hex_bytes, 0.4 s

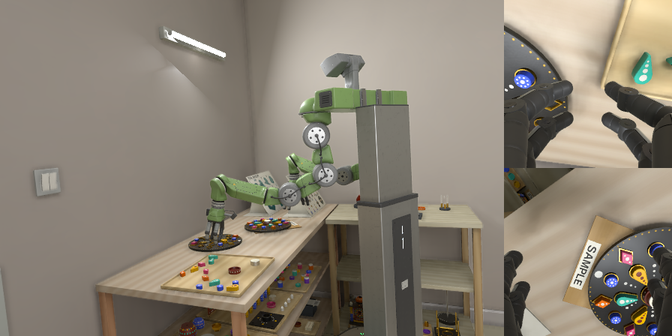R 225 378 1966, 0 100 0, -80 0 -60, 126, tips 18 -74 147, 18 74 147, -18 74 147, -18 -74 147. L -204 425 1548, -20 98 6, -22 1 -98, 31, tips 18 24 146, 18 -23 147, -18 -23 146, -18 23 146. Base. Camera 497, -1 7 100, 100 7 0

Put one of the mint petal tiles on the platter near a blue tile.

800805800800800800000800800800800800800800800800800800800804B3795B7F97CE7EAC198007F2800800800800800800800800800800800800800
